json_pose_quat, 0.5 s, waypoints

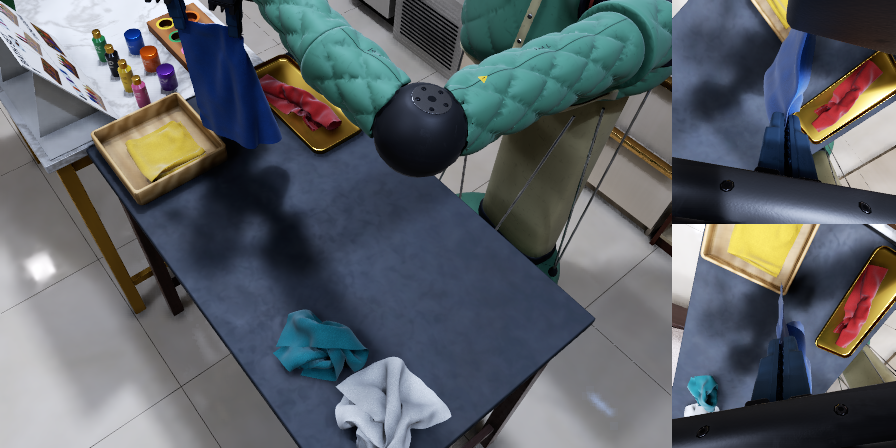R 732 -288 381, -5 5 -100, -70 -71 0, 2. L 655 -213 381, 5 -5 -100, -71 -71 0, 3. Base. Camera 992 712 1104, -30 -50 -81, -86 51 0
{"right": {"position": [0.732, -0.288, 0.381], "rotation": [0.012, -0.924, 0.380, 0.032], "gripper": 0.002}, "left": {"position": [0.655, -0.213, 0.381], "rotation": [0.012, 0.923, -0.382, 0.032], "gripper": 0.003}, "base": [0.000, 0.000, 0.000]}

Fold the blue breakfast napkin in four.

{"right": {"position": [0.712, -0.240, 0.376], "rotation": [0.007, -0.978, 0.206, 0.038], "gripper": 0.004}, "left": {"position": [0.615, -0.195, 0.376], "rotation": [0.009, 0.978, -0.206, 0.028], "gripper": 0.004}}
